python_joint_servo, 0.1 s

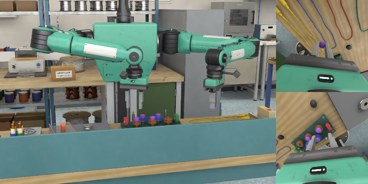R joints 98 20 -101 102 -84 81 -75, 535 -14 105, -1 0 -100, -42 -91 1, 43. L joints 85 64 -87 113 87 -89 99, 526 333 88, 1 0 -100, 76 -64 1, 21. Torso joints 642. Base. Camera 1965 -222 500, -96 15 -23, 15 99 0
right.servo_j([1.718, 0.356, -1.765, 1.774, -1.462, 1.408, -1.313])
right.gripper.move(0.043)
left.servo_j([1.479, 1.114, -1.525, 1.976, 1.512, -1.546, 1.733])
left.gripper.move(0.021)
torso.move(0.642)
base.move(0.000, 0.000, 0.000)

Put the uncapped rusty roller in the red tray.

right.servo_j([1.699, 0.230, -1.740, 1.678, -1.459, 1.416, -1.436])
left.servo_j([1.479, 1.118, -1.524, 1.976, 1.511, -1.547, 1.729])
left.gripper.move(0.000)
